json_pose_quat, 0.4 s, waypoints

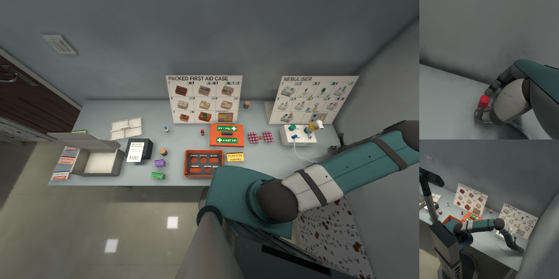R 506 -460 25, 46 8 -88, 16 -99 0, 15, tips 15 26 124, 15 68 126, 6 43 74. Base. Camera -3 190 822, 38 12 -92, 29 -96 0
{"arm": {"position": [0.506, -0.460, 0.025], "rotation": [0.019, -0.967, -0.079, -0.240], "gripper": 0.015, "thumb": [0.015, 0.026, 0.124], "index": [0.015, 0.068, 0.126], "middle": [0.006, 0.043, 0.074]}, "base": [0.000, 0.000, 0.000]}

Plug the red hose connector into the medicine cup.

{"arm": {"gripper": 0.007, "thumb": [0.015, 0.031, 0.124], "index": [0.015, 0.061, 0.126], "middle": [0.006, 0.044, 0.074]}}
